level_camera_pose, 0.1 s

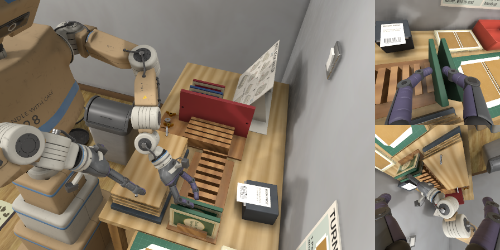R -136 625 466, 46 78 43, -68 0 73, 126, tips 0 -96 130, 0 96 132. L 66 785 474, 63 64 -44, -45 -16 -88, 20, tips 0 18 146, 0 -18 146. Base. Camera 914, 4 69 72, 100 -6 0
R466656367546578543432500573126t500500500i500500500 L517696368563564456455484412020t500500500i500500500 B500500500

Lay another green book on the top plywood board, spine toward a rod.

L519699368563564456455484412010t500495500i500505500
